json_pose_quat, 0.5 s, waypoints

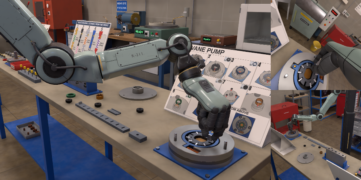R 731 125 78, 0 0 -100, 72 -69 0, 2, tips 19 41 149, 22 70 150, 8 54 76, -13 52 67. Base. Camera 622 -575 430, -14 94 -31, 99 15 0
{"arm": {"position": [0.731, 0.125, 0.078], "rotation": [0.001, 0.920, 0.392, 0.001], "gripper": 0.002, "thumb": [0.019, 0.041, 0.149], "index": [0.022, 0.070, 0.150], "middle": [0.008, 0.054, 0.076], "ring": [-0.013, 0.052, 0.067]}, "base": [0.000, 0.000, 0.000]}

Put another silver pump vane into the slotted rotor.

{"arm": {"position": [0.734, 0.124, 0.067], "rotation": [0.002, 0.920, 0.392, 0.002], "gripper": 0.000, "thumb": [0.021, 0.048, 0.147], "index": [0.023, 0.063, 0.148]}}
